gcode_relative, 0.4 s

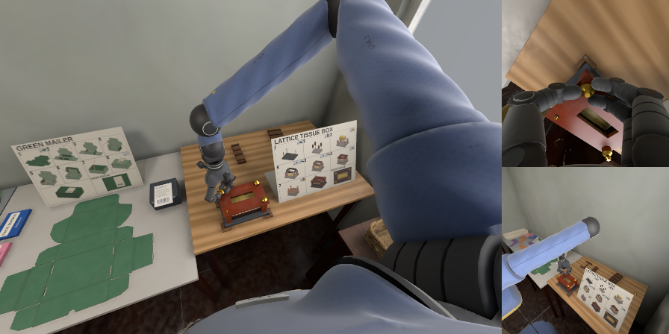R 589 -60 927, 0 0 -100, 64 -77 0, 13, tips 0 -18 157, 15 19 160, -15 15 159. Base. Head -19 48. Camera 132 -31 1588, 63 -22 -75, -33 -94 0

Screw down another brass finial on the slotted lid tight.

G91 G1 X1.7 Y0.8 Z-0.4 A0.2 B-0.1 C-42.1 S0.0
